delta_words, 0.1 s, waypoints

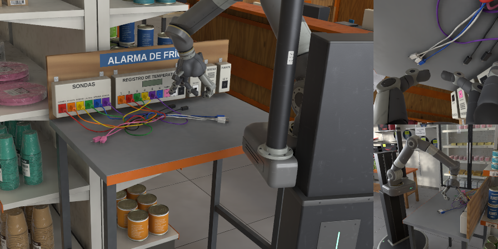R 77 594 1840, 32 92 23, -72 8 69, 22, tips 0 -24 157, 30 125 157, 0 22 160, -30 122 159. Camera 687, 2 36 93, 100 -4 0

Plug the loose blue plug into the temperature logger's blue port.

R right 14 down 9 near 3 tipnear 3 cw 8 tipright 2 open 1t500500500i500499500m500500500r500503497
